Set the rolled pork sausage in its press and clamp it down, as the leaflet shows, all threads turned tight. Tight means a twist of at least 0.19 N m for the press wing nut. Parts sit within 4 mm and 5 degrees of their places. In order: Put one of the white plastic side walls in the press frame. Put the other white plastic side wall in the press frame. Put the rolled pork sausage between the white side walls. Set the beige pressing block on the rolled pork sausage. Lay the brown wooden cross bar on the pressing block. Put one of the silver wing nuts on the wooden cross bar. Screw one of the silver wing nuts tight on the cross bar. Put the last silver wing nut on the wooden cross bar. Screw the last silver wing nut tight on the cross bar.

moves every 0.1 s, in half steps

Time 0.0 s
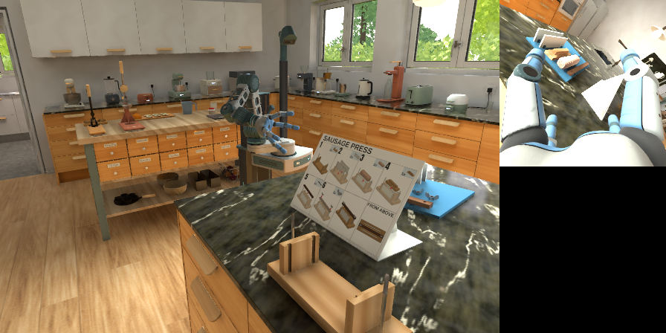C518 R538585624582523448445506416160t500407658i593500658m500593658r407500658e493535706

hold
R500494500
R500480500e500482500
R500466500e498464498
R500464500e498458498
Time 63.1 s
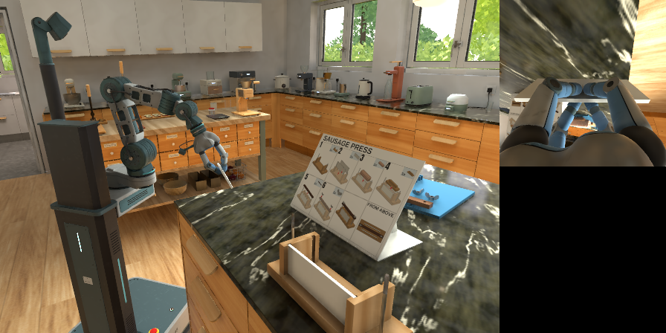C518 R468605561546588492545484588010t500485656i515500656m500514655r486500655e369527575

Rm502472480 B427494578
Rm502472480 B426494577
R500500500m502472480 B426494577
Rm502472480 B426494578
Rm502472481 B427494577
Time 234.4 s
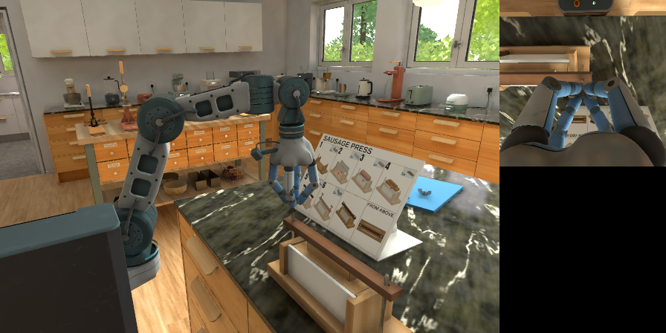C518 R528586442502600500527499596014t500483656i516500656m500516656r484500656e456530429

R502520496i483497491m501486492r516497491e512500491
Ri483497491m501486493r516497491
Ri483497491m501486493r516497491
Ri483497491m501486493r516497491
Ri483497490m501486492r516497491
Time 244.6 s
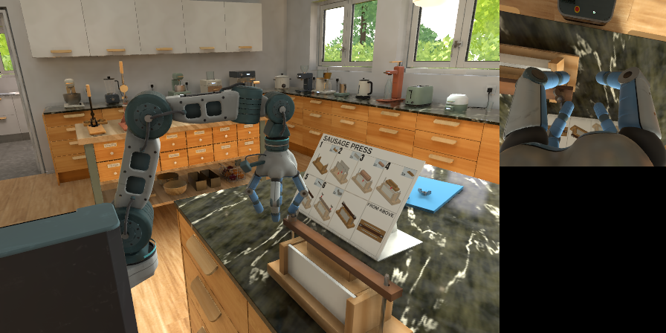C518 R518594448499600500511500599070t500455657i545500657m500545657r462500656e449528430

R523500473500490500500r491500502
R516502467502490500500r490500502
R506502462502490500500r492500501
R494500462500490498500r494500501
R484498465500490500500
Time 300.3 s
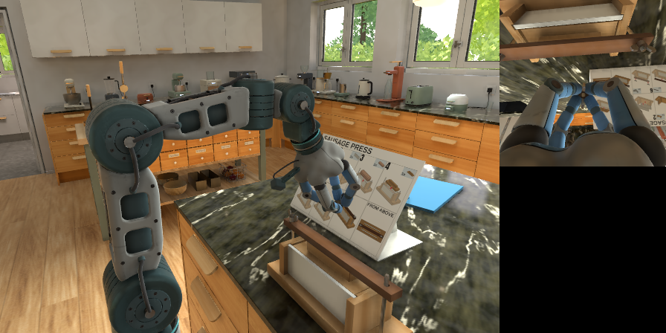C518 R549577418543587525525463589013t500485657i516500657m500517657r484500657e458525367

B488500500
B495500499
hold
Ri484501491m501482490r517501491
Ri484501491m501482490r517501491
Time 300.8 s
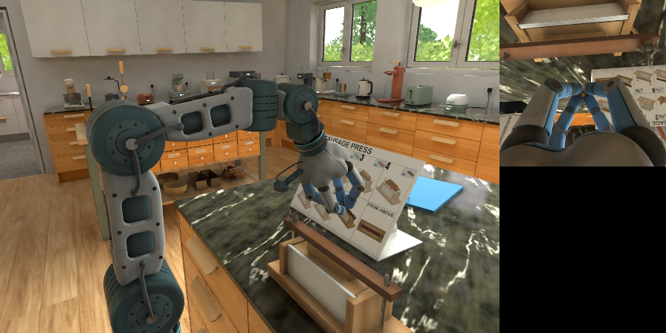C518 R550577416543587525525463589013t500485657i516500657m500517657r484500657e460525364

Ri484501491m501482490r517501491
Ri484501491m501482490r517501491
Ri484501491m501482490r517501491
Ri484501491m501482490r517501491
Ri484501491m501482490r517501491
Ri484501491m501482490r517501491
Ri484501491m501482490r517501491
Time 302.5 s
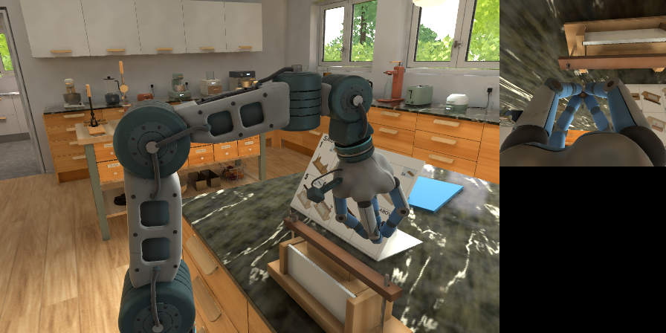C518 R560578387528596508529483594013t500485657i516500657m500517657r484500657e473525362

R518520461488500538500i484501491m501482490r517501491
R516534467490498536500i484501491m501482490r517501491
R513542473491498530500i484501491m501482490r517501491
R509538484495500518500i484501491m501482490r517501491
R502528494498500508500i484501491m501482490r517501491
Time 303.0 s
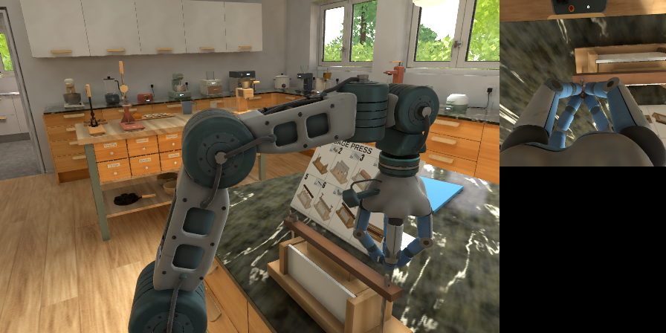C518 R564586379501600500531499595013t500485657i516500657m500517657r484500657e493529362

R498514498i484501491m501482490r517501491
Ri484501491m501482490r517501491
Ri484501491m501482490r517501491
Ri484501491m501482490r517501491
Ri484501491m501482490r517501491
R500502502i484501491m501482490r517501491
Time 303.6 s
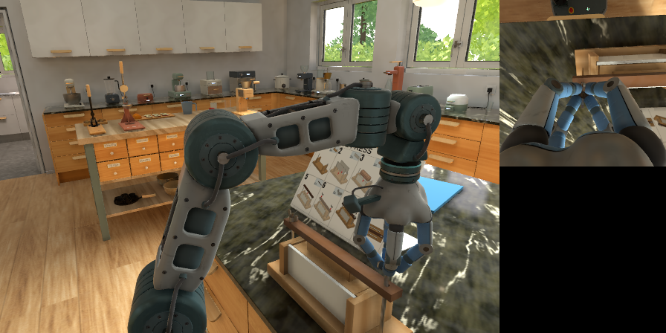C518 R563588378500600500531500595013t500485657i516500657m500517657r484500657e494529362

R500506502i484501491m501482490r517501491
R500510502i484501491m501482490r517501491
R500510500i484501491m501482490r517501491
R500510500i484501491m501482490r517501491
R500510500i484501491m501482490r517501491
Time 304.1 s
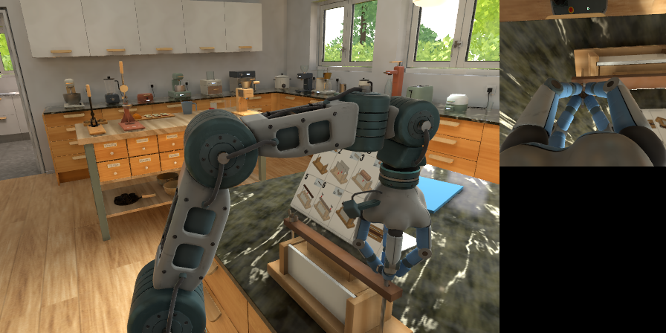C518 R563591379500600500531500595013t500485657i516500657m500517657r484500657e493529362

R500512500i484501491m501482490r517501491
R500512498i484501491m501482490r517501491
R500512500i484501491m501482490r517501491
R500510500500500498500i484501491m501482490r517501491
R498510500i484501491m502482490r517501491
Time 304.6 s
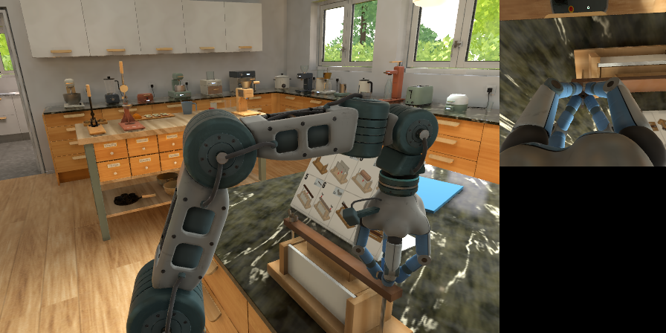C518 R564594378500600500531500595013t500485657i516500657m500517657r484500657e493529362

R498510500i484501491m502482490r517501491
R500510500i484501491m502482490r517501491
R500510500i484501491m502482490r517501491
R500500500i484501491m502482490r517501490
Ri484501491m502482490r517501490
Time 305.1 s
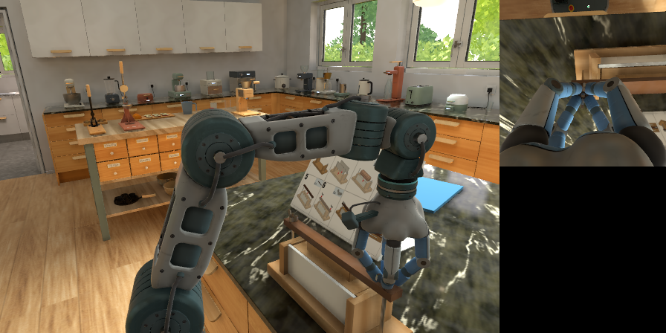C518 R563595378501600500531500595013t500485657i516500657m500517657r484500657e492529363

Ri484501491m502482490r517501490
Ri484501491m502482490r517501491
Ri484501491m502482490r517501491
Ri484501491m502482490r517501491
R500500502500504500500i484501491m502482490r517501491
R500500502500538500500i484501491m502482490r517501491
R500500502500582500500i484501491m502482490r517501491
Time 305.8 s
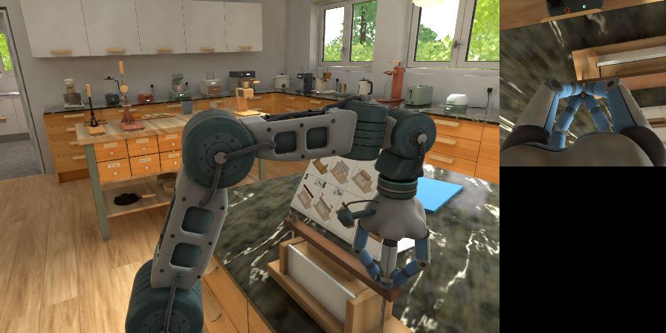C518 R563595378501600500548500588013t500485657i516500657m500517657r484500657e493529363

R500500500500608500500i484501491m502482490r517501491
R502500500502612500500t500508496i486501493m501485492r514501492
R502498502502578500500t500503498i494500497m501493497r506500497
R502494502500534500500t500499500i501500500m500501500r499500500
Rt500498500i503500500m500503500r497500500
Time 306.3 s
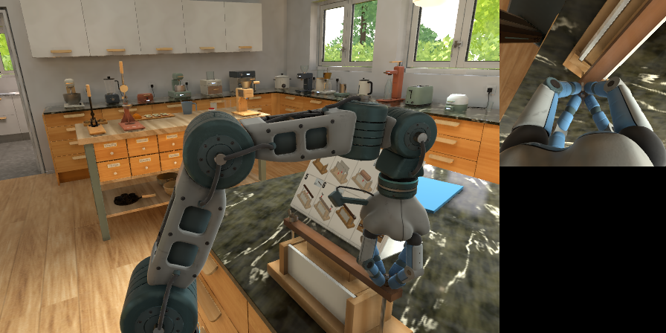C518 R563594379500600500592500540017t500483657i518500657m500518657r482500657e493530364

Rt500496500i504500500m500505500r496500500
Rt500485500i514500500m500514500r486500500
Rt500472499i525500500m500525500r475500500
R494500498t500477500m500521500
R488500495t500488500i514500500m500513500r486500500
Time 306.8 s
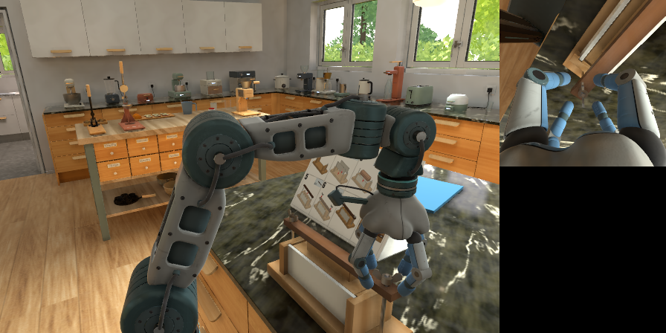C518 R563594378500600500591500540066t500456657i541500657m500542657r459500657e492530364

R484500493
R482500491
R482498491
R482498493m500501500
R490500496500500502500
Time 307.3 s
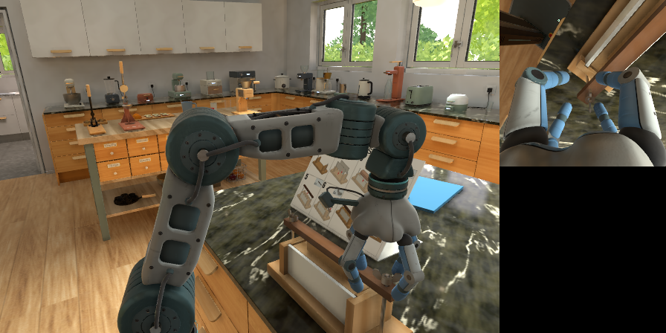C518 R558594377500600500591500540070t500455657i544500657m500544657r456500657e488529364

hold
R500500500
hold
hold
hold
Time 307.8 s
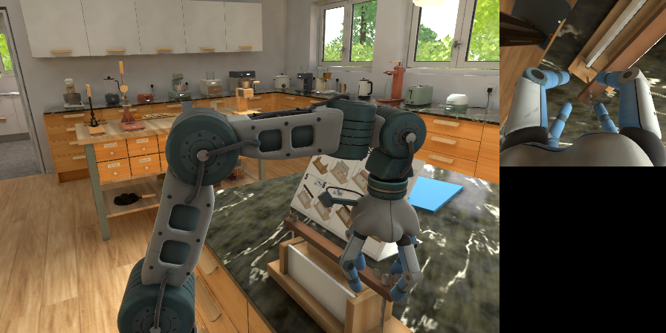C518 R558594377500600500591500540070t500455657i544500657m500545657r456500657e488529364

R503500484500494500500
R503500468500490498500
R500500462500490500500
R490500465500490500500
R481500471500490500500m500498500
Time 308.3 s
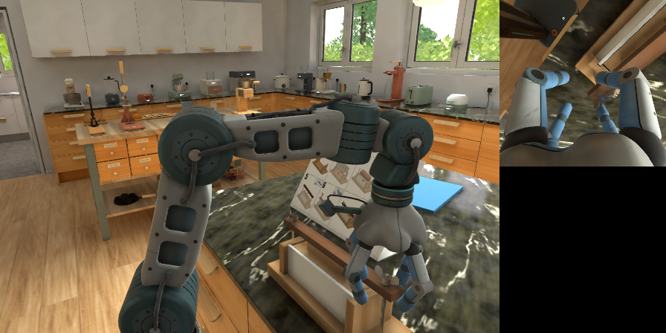C518 R558594369500600500588500548074t500455657i544500657m500548658r456500657e486528361

R473500479500490500500
R470500489500490500500m500495500
R470500499500490500500
R472500509500490502500m500493499
R475500519500490502500m500492499
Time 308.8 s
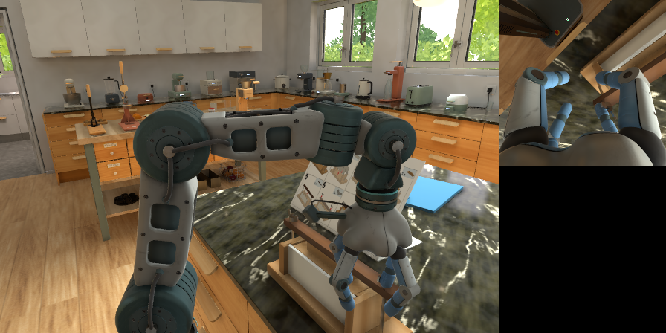C518 R551594368500600501583499556072t500455657i544500657m500546658r456500657e479526361

R483500527500490502500
R491498532498488500500m500495499
R505500532498488500500
R515500531500488500500m500501500
R523502525500488500500m500504500
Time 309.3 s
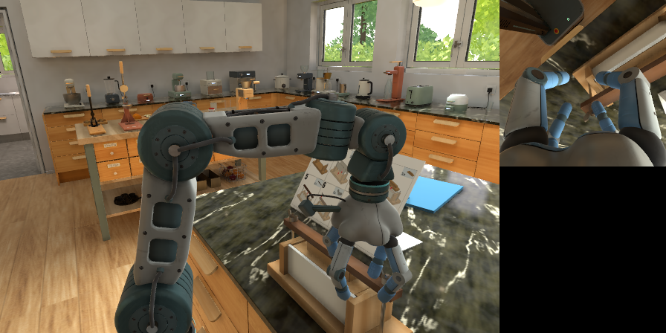C518 R551594375500600500578500563063t500455657i544500657m500537656r456500657e479526363

R529502517500488500500m500506501
R534500508500490500500m500508501
R536500496500490500500m500510502
R535502484500490500500m500510502
R529500477500490500500m500508502
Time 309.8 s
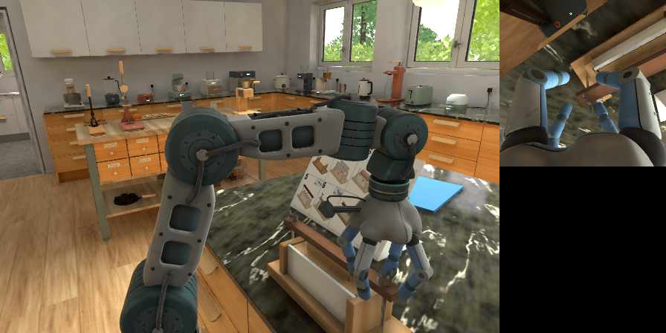C518 R559594375500600500571500571071t500455657i544500657m500545657r456500657e488528363

R521500471500490500500m500506501
R512500466500490500500
R502500464500492498500m500501500
R494500466500492498500m500498500
R483500471500490500500m500495499
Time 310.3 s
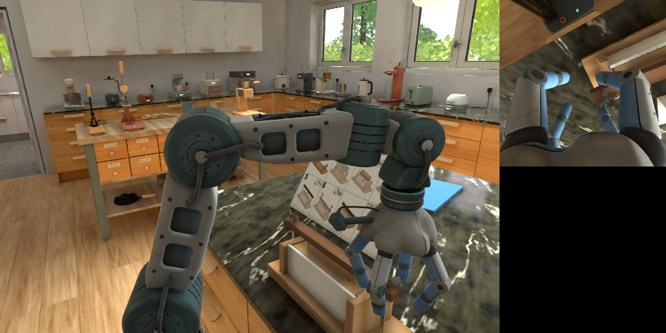C518 R560594367500600500564500577078t500455657i544500657m500552658r456500657e489528360

R477500477500490500500m500493499
R473498487500490500500m500492499
R470498497500490502500m500491499
R472500509500490502500m500490499
R473500521500488500500m500491499
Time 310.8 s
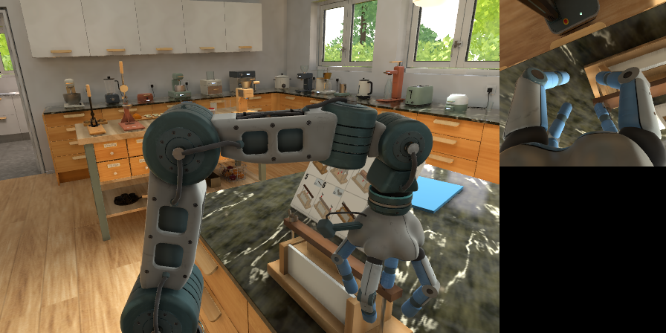C518 R554594365500600501557499582071t500455657i544500657m500545658r456500657e483526359

R481500527500488500500m500493499
R489500532500488502500
R503500532500488502500
R513500533498488500500m500503500
R521502527500488500500m500506501
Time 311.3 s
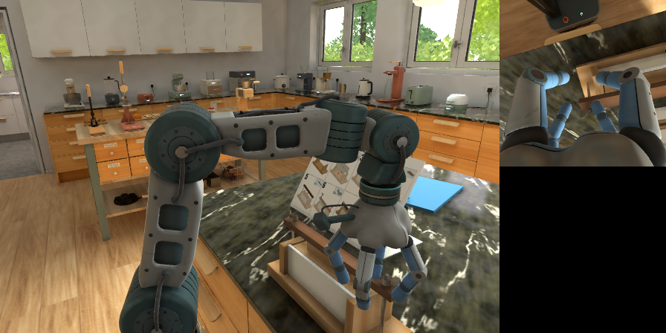C518 R554594372500600500549500587062t500455657i544500657m500536656r456500657e482527361

R529502519500490500500m500508501
R536502508500490500500m500510502
R538500500500490500500m500511502
R535500490500490500500m500509502
R531500479500490498500m500507501
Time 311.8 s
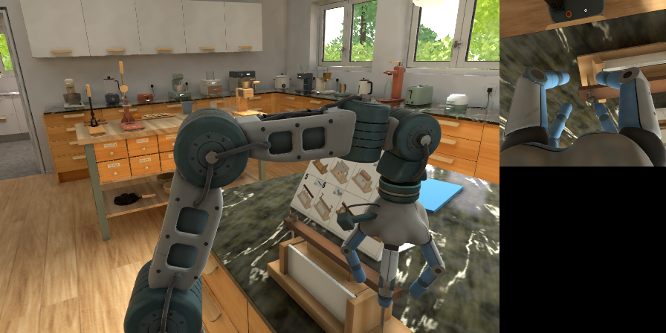C518 R562594373499600500540500592073t500455657i544500657m500547658r456500657e491529361

R523500471500490498500
R515500469500490500500
R506500466500492500500m500498500
R497500468500492500500m500496500
R485500471500490500500m500494499
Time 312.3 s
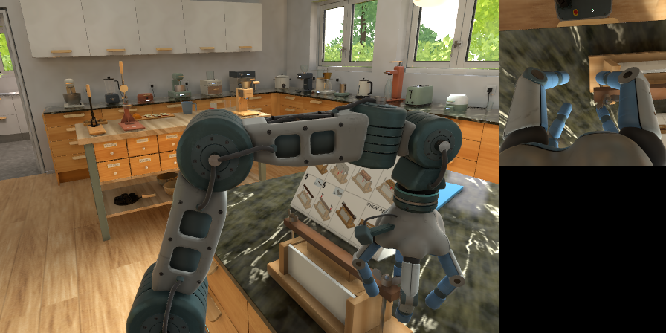C518 R564594365500600500531500595078t500455657i544500657m500552658r456500657e493529358

R479500477500490500500m500492499
R473500487500490500500m500491499
R470500497500490500500m500490499
R468500509500488502500m500491499
R473498517498488500500m500493499
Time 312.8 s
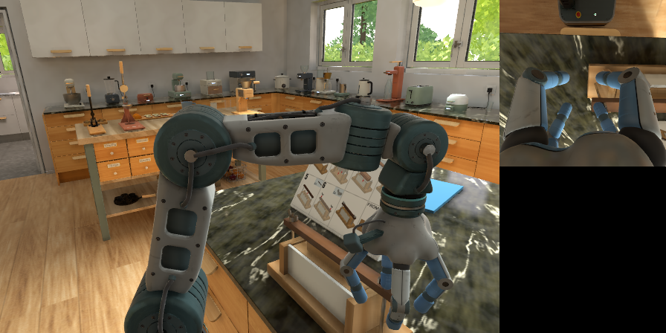C518 R558594363500600501523499597068t500455657i544500657m500542657r456500657e487527357

R481500525498488500500
R488500534500488500500m500500499
R498500536500488502500m500503500
R508500534500488502500m500506501
R519502529500490500500m500508502
